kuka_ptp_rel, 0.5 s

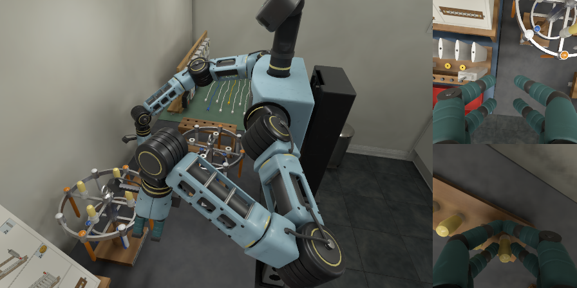R joints 79 11 -116 54 -82 61 -76, 554 -99 51, 1 0 -100, 49 -87 0, 0, tips 19 -7 127, 19 3 126, -19 14 130, -19 -14 130. L joints 119 116 -93 133 -87 105 -68, 300 440 351, 20 1 -98, 10 -100 1, 23, tips 18 19 131, 19 -19 131, -19 -19 131, -19 20 131. Torso joints 751. Base. Camera 123 759 854, 10 -78 -61, -99 -17 4

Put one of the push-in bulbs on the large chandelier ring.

R: PTP_REL {A1 7.88, A2 4.84, A3 0.76, A4 11.12, A5 0.76, A6 4.13, A7 4.57}
R: GRIP(15.6)
R: SET_thumb({thumb_x 0.0, thumb_y -21.7, thumb_z 11.2})
R: SET_index({index_x 0.0, index_y 32.2, index_z 17.9})
R: SET_middle({middle_x 0.0, middle_y 30.9, middle_z 18.2})
R: SET_ring({ring_x 0.0, ring_y -29.9, ring_z 18.2})
L: GRIP(23.1)
